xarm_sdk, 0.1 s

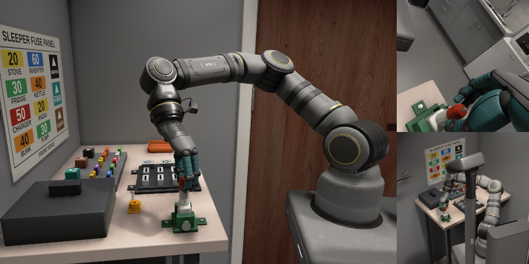R 410 151 969, 0 -1 -100, -56 83 -1, 25, tips 13 21 105, 20 58 106, 6 58 106. Base. Camera 314 629 1188, 14 -96 -24, -99 -15 2
arm.set_servo_cartesian([409.7, 151.0, 968.5, -179.5, -0.6, -145.8])
arm.set_gripper_position(263)
arm.move_thumb(12.6, 20.8, 104.5)
arm.move_index(20.3, 58.3, 105.7)
arm.move_middle(5.5, 58.4, 105.6)
base.move(0.0, 0.0, 0.0)

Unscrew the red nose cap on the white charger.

arm.set_servo_cartesian([409.8, 151.6, 969.4, -179.9, -0.2, -179.8])
arm.move_thumb(12.7, 20.9, 104.6)
arm.move_index(20.3, 58.2, 105.7)
arm.move_middle(5.6, 58.5, 105.6)
base.move(-0.1, -0.1, 0.0)
